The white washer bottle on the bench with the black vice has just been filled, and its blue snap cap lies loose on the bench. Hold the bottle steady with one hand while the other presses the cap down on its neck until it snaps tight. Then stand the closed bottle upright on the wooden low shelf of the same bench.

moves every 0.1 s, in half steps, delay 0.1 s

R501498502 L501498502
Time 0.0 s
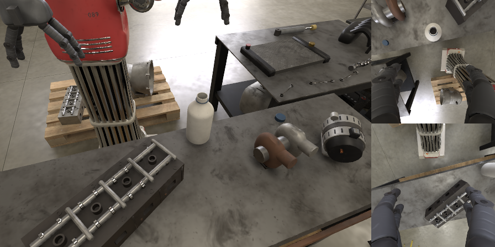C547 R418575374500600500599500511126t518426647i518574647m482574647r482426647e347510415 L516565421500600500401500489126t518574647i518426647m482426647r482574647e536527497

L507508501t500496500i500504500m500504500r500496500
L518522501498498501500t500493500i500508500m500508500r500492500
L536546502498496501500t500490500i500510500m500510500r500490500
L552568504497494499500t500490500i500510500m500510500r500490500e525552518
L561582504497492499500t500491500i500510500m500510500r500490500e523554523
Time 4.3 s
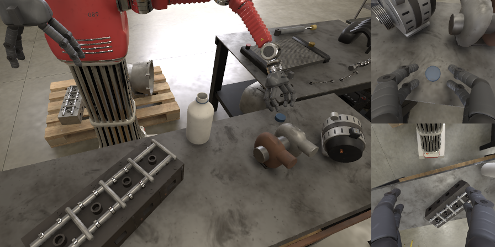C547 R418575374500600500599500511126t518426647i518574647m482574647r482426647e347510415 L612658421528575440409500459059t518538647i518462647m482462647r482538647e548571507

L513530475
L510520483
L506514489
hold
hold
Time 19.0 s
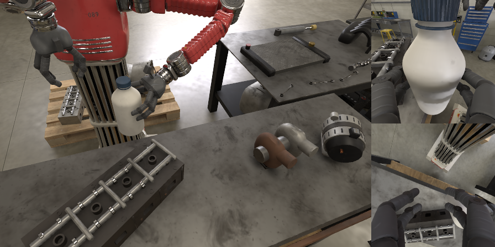C547 R415599390497600503570500572051t518465647i518532646m482532646r482468646e341517408 L453631389426536443438499579085t518552647i518450647m482450646r482551646e548579479

R497524528498476496500i500501500m500501500r500499500 L405540523500516500500
R497524528498476496500 L408544529500512500500e474514409
R497526528498476496500 L411548532500510500500e469512407
R496526526497478499500 L416548532498508501500e461520408
R496524526499478498500 L422548531500506500500
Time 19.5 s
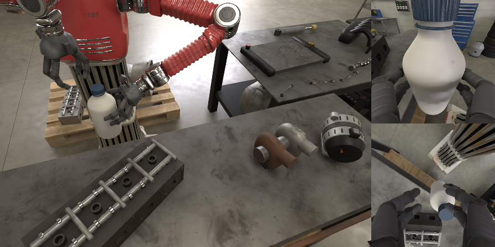C547 R414607397498600501552500585050t518467647i518533646m482533646r482467646e339519407 L428644396421536451447500585085t518552647i518450647m482450646r482551646e541584455

R499520522499482498500 L434542528500506500500
R497514519498484496500 L445532524
R499508513499490498500 L461520517500502500500
R500506511500494500500 L476512510500502500500
R501502506500496500500 L490504507
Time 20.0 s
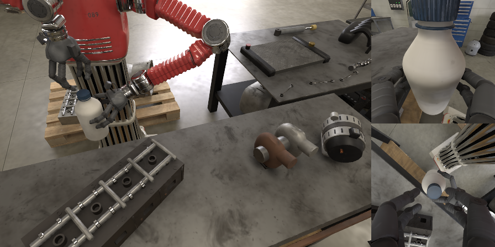C547 R414611400500600500542500591050t518467647i518533646m482533646r482467646e338520406 L415653401419536453450500587085t518552647i518450647m482450646r482551646e532590442

hold
hold
L499494503
hold
hold
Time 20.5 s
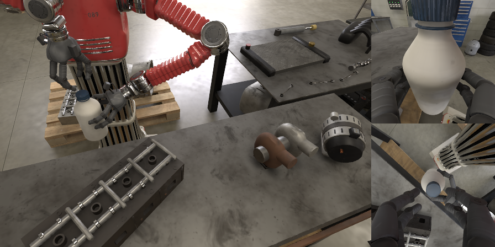C547 R414611401500600500541500591050t518467647i518533646m482533646r482467646e338520406 L415654401419536454450500587085t518552647i518450647m482450646r482551646e532591441

R500496504
hold
hold
R499496503
hold
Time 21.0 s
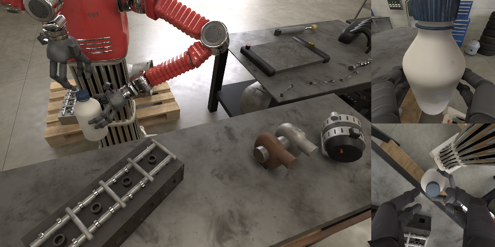C547 R414611401500600500541500591050t518467647i518533646m482533646r482467646e338520406 L415654401419536454450500587085t518552647i518450647m482450646r482551646e532591441

hold
R503510503
R507524501498500501500
R507540501
R504544500
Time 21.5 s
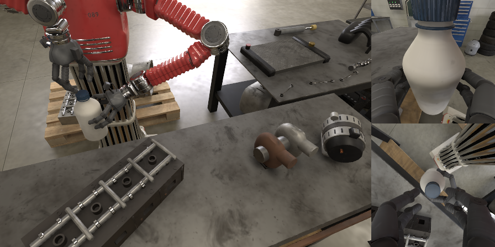C547 R415616401500600500541500591050t518467647i518533646m482533646r482467646e341522405 L415654401419536454450500587085t518552647i518450647m482450646r482551646e532590441

R501544502
R499534503
R499524503
R500514504
R499506503
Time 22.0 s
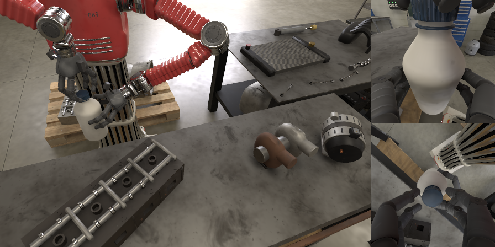C547 R415625401500600500541500591050t518467647i518533646m482533646r482467646e343525402 L415654401419536454450500587085t518552647i518450647m482450646r482551646e532590441

hold
R501498502
hold
Rt500502500i500499500m500499500r500501500
Rt500505500i500495500m500495500r500505500
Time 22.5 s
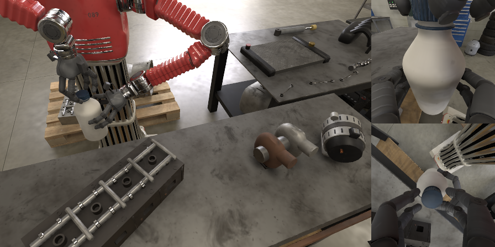C547 R415625401500600500541500591049t518467647i518533646m482533646r482467646e344526402 L415654401419536454450500587085t518552647i518450647m482450646r482551646e532591441

Rt500505500
Rt500506500i500495500m500495500r500505500
Rt500506500i500495500m500495500r500505500
Rt500506500i500496500m500496500r500504500
Rt500506499i500496500m500496500r500504500
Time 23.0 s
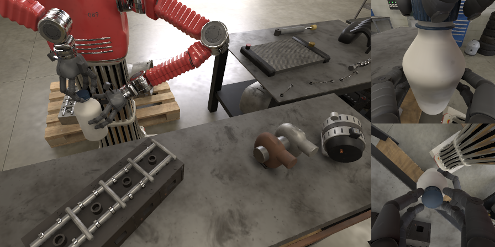C547 R415625401500600500541500591033t518476647i518526646m482526646r482474646e344526402 L415654401419536454450500587085t518552647i518450647m482450646r482551646e532591441

Rt500500499i500496500m500496500r500504500
Ri500496500m500496500r500504500
Rt500498500i500496500m500496500r500504500
Ri500496500m500496500r500504500
Ri500501500m500496500r500501500
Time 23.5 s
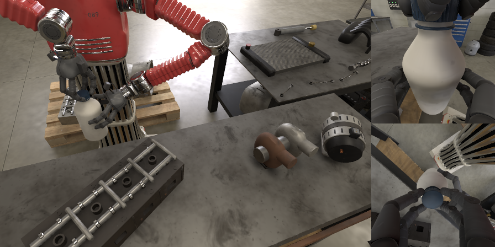C547 R415625401500600500541500591030t518475646i518522647m482520646r482479647e344526402 L415654401419536454450500587085t518552647i518450647m482450646r482551646e532591441

Rm500496500r500499500
Ri500499500m500499500r500501500
Rt500513496i500480493m500483493r500520493
Rt500525490i500464483m500467483r500536482
Rt500533483i500456472m500458472r500544472
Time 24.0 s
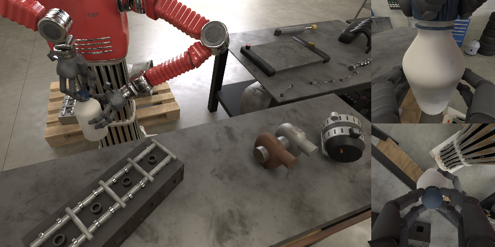C547 R415625401500600500541500591026t519478646i518520646m482514645r482483645e344526402 L415654401419536454450500587085t518552647i518450647m482450646r482551646e532591441

Ri500455472m500462476r500540475
R499498503i500456473m500464477
R499504503t497530485m500467478r500536477
R499512503 L501494502
R499516503
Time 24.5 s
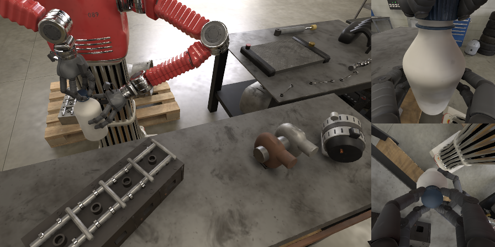C547 R415626401500600500541500591025t521479645i518520646m482510644r482487644e344526402 L415654401419536454450500587086t518552647i518450647m482450646r482551646e532590441

R499516503
R497518503i501456473m501469480r501535478
R497518503e508502499
R497518503500500500500
R497518503m500467477r500536476
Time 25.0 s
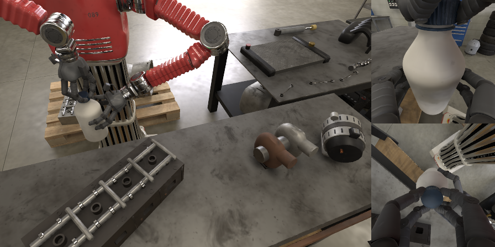C547 R415628401500600499541500591025t521479645i518520645m482509644r482487644e345526402 L415655401419536454450500587085t518552647i518450647m482450646r482551647e532591441

hold
hold
hold
R497504503
R497494503
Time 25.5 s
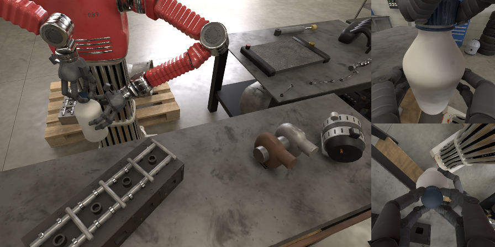C547 R415628401500600499541501591025t521479645i518520645m482509644r482487644e345526402 L414655401419536454450500587085t518552647i518450647m482450646r482551647e532591441

R497490503
R499488503
R499488503
R499490503
L502500504503500501500
